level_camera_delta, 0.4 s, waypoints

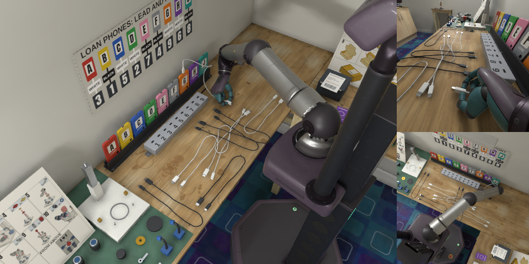R 137 1167 1160, 37 85 -39, -72 0 -69, 0, tips 18 35 106, 20 54 108, 6 45 62, -10 43 56, -22 41 51. Base. Camera 1168, 0 76 65, 100 0 0

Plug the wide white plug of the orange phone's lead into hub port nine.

R500500500500500500503t500497501i499503500m500499501r500500500l500500500
